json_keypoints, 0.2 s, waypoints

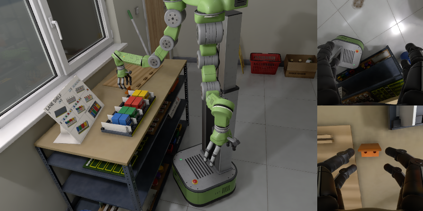R 421 -487 64, -6 6 -100, 74 68 0, 56, tips 18 -36 147, 18 36 147, -18 36 146, -18 -36 146. L 212 527 144, 0 0 -100, 97 26 0, 126, tips 18 74 147, 18 -74 147, -18 -74 147, -18 74 147. Base. Camera 667 1171 957, -24 -79 -56, -93 35 -10
{"right": {"points": [428.1, -495.0, 183.9, 393.0, -513.2, 64.3, 449.0, -461.7, 64.3], "thumb": [18.3, -36.1, 146.7], "index": [18.4, 36.0, 146.5], "middle": [-18.4, 36.1, 146.4], "ring": [-18.4, -36.2, 146.3]}, "left": {"points": [212.0, 527.3, 263.6, 282.8, 546.5, 143.8, 141.8, 508.4, 143.4], "thumb": [18.4, 74.0, 146.6], "index": [18.4, -74.1, 146.5], "middle": [-18.4, -74.1, 146.5], "ring": [-18.4, 74.1, 146.5]}, "base": [0.0, 0.0, 0.000]}

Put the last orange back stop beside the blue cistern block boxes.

{"right": {"points": [428.2, -494.6, 173.7, 395.8, -510.6, 54.2, 446.2, -463.5, 54.1], "thumb": [18.3, -30.1, 146.7], "index": [18.4, 30.5, 146.5], "middle": [-18.4, 30.6, 146.4], "ring": [-18.4, -30.7, 146.3]}, "left": {"points": [212.1, 527.5, 263.5, 282.9, 546.5, 143.7, 141.9, 508.4, 143.3]}}
